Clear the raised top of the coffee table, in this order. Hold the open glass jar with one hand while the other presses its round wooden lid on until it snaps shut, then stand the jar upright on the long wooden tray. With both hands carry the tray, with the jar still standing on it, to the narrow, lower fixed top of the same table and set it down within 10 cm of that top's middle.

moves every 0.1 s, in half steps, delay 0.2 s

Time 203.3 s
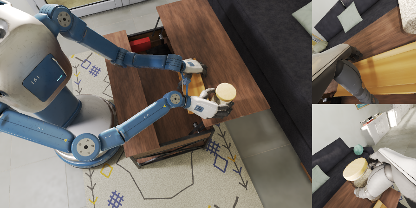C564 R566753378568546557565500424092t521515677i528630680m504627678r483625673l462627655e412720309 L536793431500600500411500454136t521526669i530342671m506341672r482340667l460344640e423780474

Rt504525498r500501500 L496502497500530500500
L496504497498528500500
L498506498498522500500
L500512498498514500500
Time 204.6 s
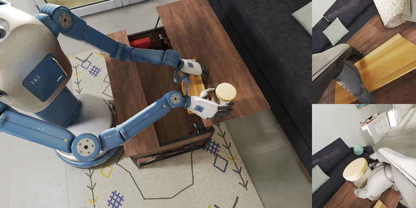C564 R566753378568546557565500424092t520515677i528630680m504627678r483625673l462627655e412720309 L535795429500600500401500484136t521526670i530342671m506341672r482340667l460344640e420779484

Lt500495503i500507504m500505503r500505503
Lt500497502i500506503m500504503r500505503l500502501
Lt500496502i500506503m500504503r500505503l500503502
Rr500501500 Lt500494502i500502500m500505501r500505501l500504502
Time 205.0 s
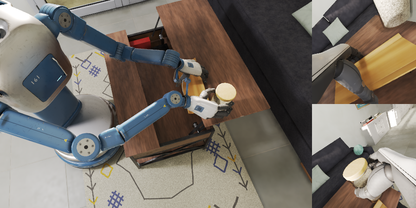C564 R566753378568546557565500424092t520515677i528630680m504627678r483624673l462627655e412720309 L535795429500600500401500484136t521519674i530348675m506347676r483346671l460356648e420779484

Lt500494502m500506500r500506500l500504502
Lm500505500r500505500l500502501
Lt500501500m500505501r500506500l500502501
Rr500499500 Lt500498500i501500500m500501500l500498499
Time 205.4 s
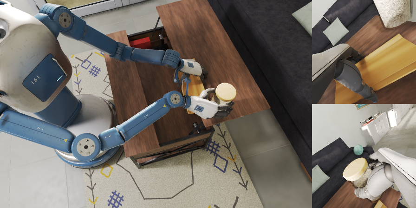C564 R566753378568546557565500424092t520515677i528630680m504627678r483625673l462627655e412720309 L535795429501600500401501484136t521514676i529354678m506353677r483353672l461360650e420779484

Lt500493502i500501501m500501501
Lt500488503i500502501m500501500
Lt500488503i500503501m500503500r500502501
Lt500488503i500505502m500504500r500503501
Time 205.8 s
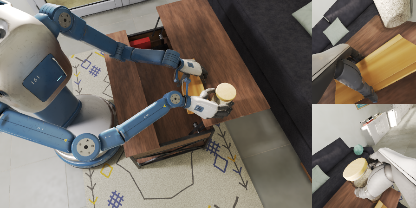C564 R566753378568546557565500424092t520515677i528630680m504627678r483624673l462627655e412720309 L535795429500600500401501484136t521514676i530355678m506355678r483358672l461360650e420779485

Rr500501500 Li500506502l499500500
L502506500500500502500r500502500
hold
Ll500499499
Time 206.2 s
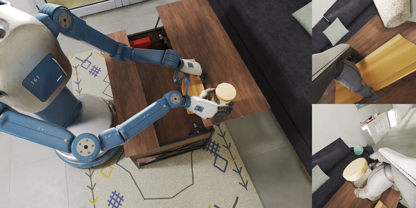C564 R566753378568546557565500424092t520515677i528630680m504627678r483624673l462627655e412720309 L535795429500600500401500484136t522513676i529355678m506355678r483358673l461361650e420779484

L504506501500498500500
Rt505525498r500499500 L506504501500494500500r500503501
L510504502500492500500
L512504502500490500500
